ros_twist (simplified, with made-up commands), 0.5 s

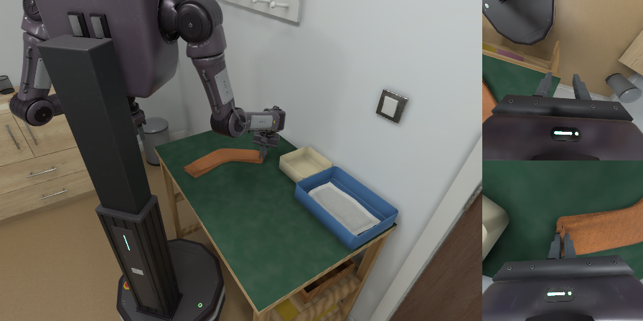R 399 -350 15, -1 13 -99, -9 99 13, 6. L 294 203 98, 8 0 -100, 46 89 4, 41. Base. Camera -658 -532 803, 77 21 -61, 26 -96 1

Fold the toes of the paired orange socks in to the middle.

right_twist: {linear: {x: -0.001, y: 0.008, z: 0.002}, angular: {x: 0.02, y: 0.00, z: 0.00}}
right_gripper: {position: 0.000}
left_twist: {linear: {x: 0.000, y: 0.000, z: 0.000}, angular: {x: 0.00, y: 0.00, z: 0.00}}
left_gripper: {position: 0.041}
cmd_vel: {linear: {x: 0.000, y: 0.000}, angular: {z: 0.000}}
